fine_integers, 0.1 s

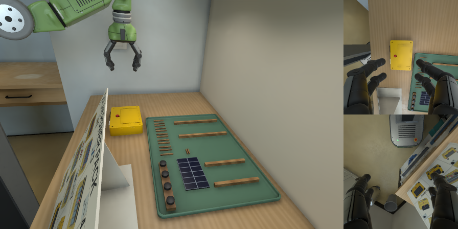R 377 -91 1058, 0 0 -100, 0 100 0, 126, tips 18 -74 147, 18 74 147, -18 74 147, -18 -74 147. L 163 510 1050, -10 2 -99, 61 79 -5, 66, tips 18 41 147, 18 -41 146, -18 -41 146, -18 41 147. Base. Camera 736 78 1237, -53 69 -49, 78 63 5
37726,-9106,105767,0,-31409,-2,12610,1842,-7383,14668,1842,7365,14673,-1842,7365,14673,-1842,-7365,14673,16252,51045,104984,-9801,-28745,240,6583,1844,4080,14651,1842,-4103,14635,-1842,-4082,14646,-1842,4136,14681,0,0,0

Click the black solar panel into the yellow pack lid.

37750,-9069,105774,-1,-31406,21,12610,1842,-7381,14669,1842,7362,14675,-1842,7362,14675,-1842,-7362,14675,18619,51927,102628,-10130,-28460,413,6579,1845,4153,14639,1842,-4112,14627,-1842,-4130,14653,-1842,4152,14656,-2,6,4
